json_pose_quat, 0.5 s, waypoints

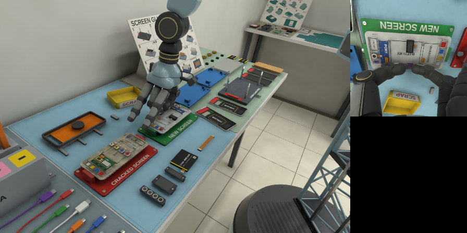R 690 -127 843, 4 5 -100, 62 78 7, 11, tips 0 -18 158, 30 125 157, 0 16 160, -30 122 160. Camera 740 554 1285, -12 -82 -56, -99 7 10
{"arm": {"position": [0.690, -0.127, 0.843], "rotation": [0.011, 0.328, 0.944, 0.032], "gripper": 0.011, "thumb": [0.000, -0.018, 0.158], "index": [0.030, 0.125, 0.157], "middle": [0.000, 0.016, 0.160], "ring": [-0.030, 0.122, 0.160]}}

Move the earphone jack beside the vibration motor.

{"arm": {"position": [0.689, -0.127, 0.840], "gripper": 0.012, "index": [0.030, 0.124, 0.157], "middle": [0.000, 0.017, 0.161], "ring": [-0.030, 0.126, 0.156]}}
